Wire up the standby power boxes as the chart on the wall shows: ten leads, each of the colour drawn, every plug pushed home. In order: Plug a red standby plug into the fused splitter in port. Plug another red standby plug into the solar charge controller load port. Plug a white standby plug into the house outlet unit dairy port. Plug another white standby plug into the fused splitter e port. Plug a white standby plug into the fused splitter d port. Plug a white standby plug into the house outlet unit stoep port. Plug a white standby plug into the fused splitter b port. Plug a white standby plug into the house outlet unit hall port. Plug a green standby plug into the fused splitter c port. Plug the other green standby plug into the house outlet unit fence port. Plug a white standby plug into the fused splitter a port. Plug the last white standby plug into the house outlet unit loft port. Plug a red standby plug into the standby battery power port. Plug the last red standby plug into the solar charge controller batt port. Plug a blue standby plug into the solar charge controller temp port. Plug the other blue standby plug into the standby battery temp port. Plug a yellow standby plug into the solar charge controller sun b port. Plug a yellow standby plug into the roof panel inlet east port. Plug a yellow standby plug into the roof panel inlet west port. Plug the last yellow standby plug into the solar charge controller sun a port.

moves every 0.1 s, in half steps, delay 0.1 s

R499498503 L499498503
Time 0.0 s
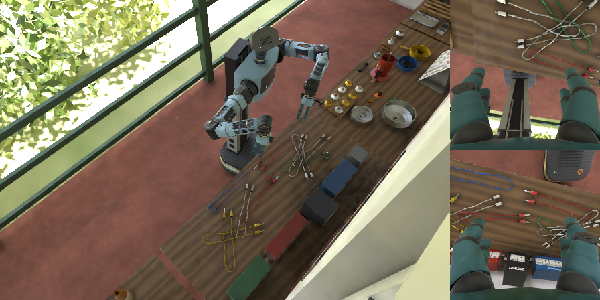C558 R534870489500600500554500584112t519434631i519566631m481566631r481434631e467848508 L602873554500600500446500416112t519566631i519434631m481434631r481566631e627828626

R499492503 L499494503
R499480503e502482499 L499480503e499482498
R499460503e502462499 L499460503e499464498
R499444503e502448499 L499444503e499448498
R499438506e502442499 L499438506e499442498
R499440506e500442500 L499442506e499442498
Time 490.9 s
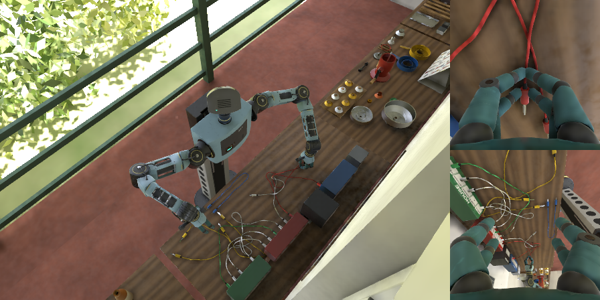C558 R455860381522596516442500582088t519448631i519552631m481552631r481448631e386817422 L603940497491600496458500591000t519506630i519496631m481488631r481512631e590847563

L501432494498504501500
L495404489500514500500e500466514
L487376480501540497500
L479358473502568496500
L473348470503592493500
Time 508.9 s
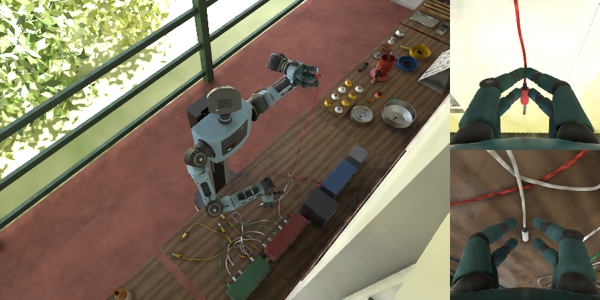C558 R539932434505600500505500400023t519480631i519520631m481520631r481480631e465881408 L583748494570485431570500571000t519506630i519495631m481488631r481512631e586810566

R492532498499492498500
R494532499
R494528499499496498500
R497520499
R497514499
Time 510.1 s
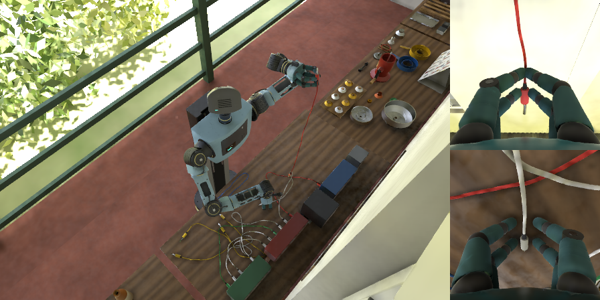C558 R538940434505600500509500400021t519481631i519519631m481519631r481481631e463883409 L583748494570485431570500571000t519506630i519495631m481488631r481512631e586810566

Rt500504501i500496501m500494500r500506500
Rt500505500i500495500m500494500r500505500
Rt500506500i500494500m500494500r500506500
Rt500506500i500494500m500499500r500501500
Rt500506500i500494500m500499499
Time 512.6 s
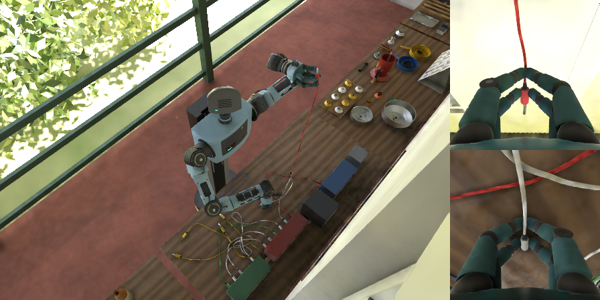C558 R538940434505600500509500400000t519493630i519507630m481512632r481487632e463883409 L583748494570485431570500571000t519506630i519495631m481488631r481512631e586810566

Rt500488501i500512501m500508500r500493500
Rm500507500r500493500
Rm500506500
Rr500496500
Rm500502500
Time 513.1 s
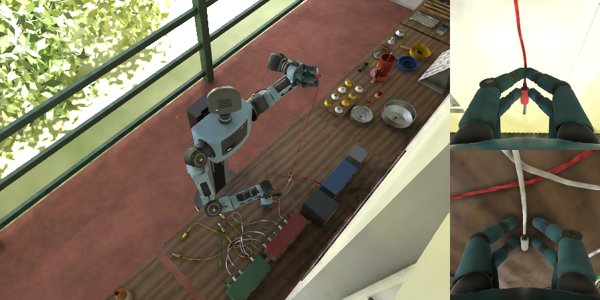C558 R538940434505600500509500400022t519481631i519519631m481520631r481481631e463883409 L583748494570485431570500571000t519506630i519495631m481488631r481512631e586810566

Rm500499500
hold
R498492501
R500480500e506490491
R503466501r500501500
R506454501
R506456501r500502500
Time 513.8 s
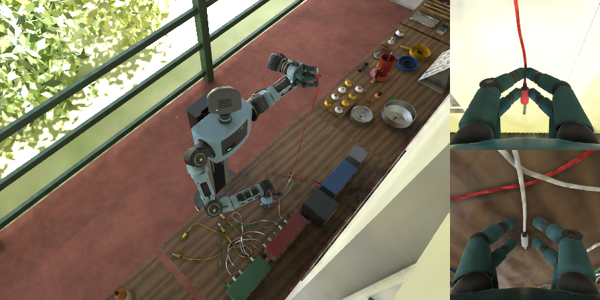C558 R539937434505600500509500400023t519480631i519519631m481520631r481479631e464882408 L583748494570485431570500571000t519506630i519495631m481488631r481512631e586810566

R503470501
hold
hold
hold
hold
R494508499
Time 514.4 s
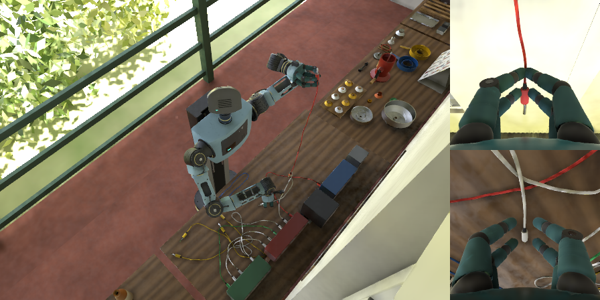C558 R540932434505600500509500400023t519480631i519519631m481520631r481481631e465881407 L583748494570485431570500571000t519506630i519495631m481488631r481512631e586810566

R492516498
R490528499500498500500
R490534499
R493534500
R494528499
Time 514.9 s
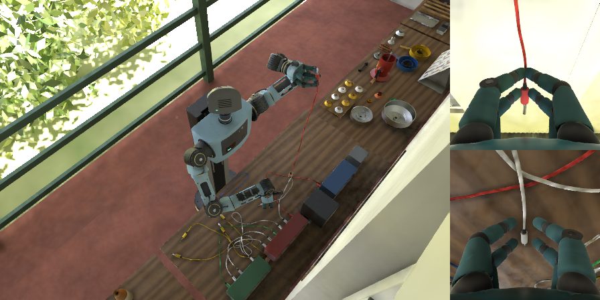C558 R539936434505600500510500400023t519480631i519519631m481520631r481481631e464881408 L583748494570485431570500571000t519506630i519495631m481488631r481512631e586810566

R496520501
R498514501502500499500
hold
hold
hold
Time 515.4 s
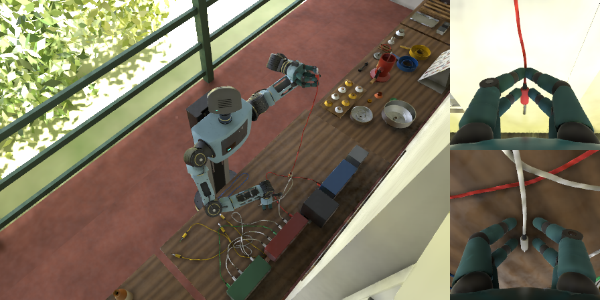C558 R538940434505600501510500401023t519480631i519519631m481519631r481481631e463883409 L583748494570485431570500571000t519506630i519495631m481488631r481512631e586810566

hold
Rt500505500i500495500m500496500r500504500
R497500499
Rt500506500i500494500m500496500r500504500
Rt500506500i500494500m500495500r500504500
Rt500506500i500495500r500504500
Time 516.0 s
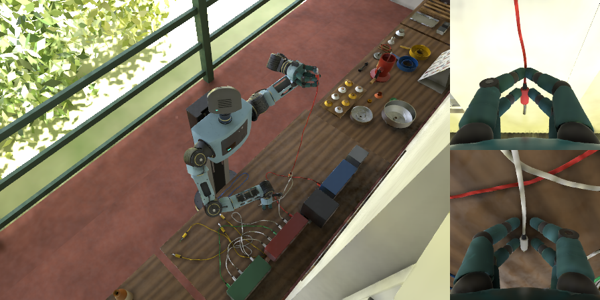C558 R539940434505600501510500401011t519486631i519514631m481517631r481484631e463882409 L583748494570485431570500571000t519506630i519495631m481488631r481512631e586810566

Rt500506500i500494500m500495500r500504500
Rt500506500i500494500m500495500r500504500
Rt500505500i500494500m500498500r500500501
Rt500502498i500496498m500496498r500504498
Rt500503498i500495497m500494498r500506498
